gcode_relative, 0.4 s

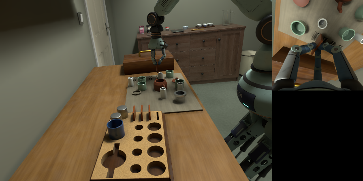R 419 -313 108, 4 -1 -100, 100 -3 4, 2, tips 0 -13 146, 7 5 145, -5 4 145. Base. Camera 520 782 437, 3 -91 -41, -99 1 -11

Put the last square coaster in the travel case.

G91 G1 X9.0 Y73.2 Z48.1 A0.1 B-0.5 C0.0 S0.0
M100 (thumb) 0.0 1.2 -0.4
M100 (index) -1.4 -0.8 -0.4
M100 (middle) 0.4 -1.0 -0.9
